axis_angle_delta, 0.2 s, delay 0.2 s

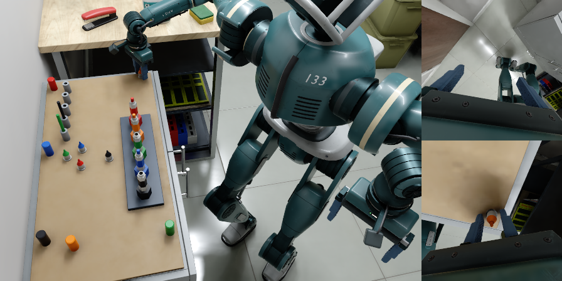R 138 -584 27, 0 0 -100, -9 -100 0, 35. L 298 320 277, 0 0 -100, 0 -100 0, 110. Base. Camera 751 322 939, -48 -43 -77, -70 71 4

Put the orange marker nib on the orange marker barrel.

right position: 0.0 0.0 0.0; gripper: 0.0
base: 0.0 0.0 0.0
